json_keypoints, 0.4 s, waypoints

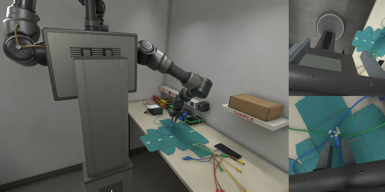R 205 -621 64, 30 -9 -95, -28 -96 0, 21. L 260 -58 639, 0 0 -100, 0 -100 0, 110. Base. Camera -680 94 653, 85 -42 -32, -43 -90 3
{"right": {"points": [169.2, -610.5, 177.6, 210.7, -601.6, 63.5, 199.4, -640.7, 63.7]}, "left": {"points": [260.1, -58.2, 759.3, 260.0, -123.1, 639.3, 260.0, 6.9, 639.4]}, "base": [0.0, 0.0, 0.000]}

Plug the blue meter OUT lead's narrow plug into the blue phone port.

{"right": {"points": [169.6, -608.0, 131.9, 210.9, -599.2, 17.7, 199.7, -638.3, 17.9]}, "left": {"points": [260.2, -58.5, 759.3, 260.1, -123.4, 639.2, 260.1, 6.6, 639.3]}}
